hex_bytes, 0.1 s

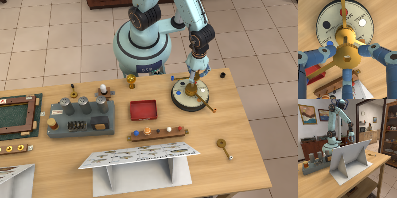R 209 952 711, 5 100 1, 56 -2 -83, 41, tips 0 -29 146, 25 14 145, -25 14 145. Base. Camera 1128, 0 85 52, 100 0 0

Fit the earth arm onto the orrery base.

7FE80280A800800800CFD800800800800800800800800800800800800
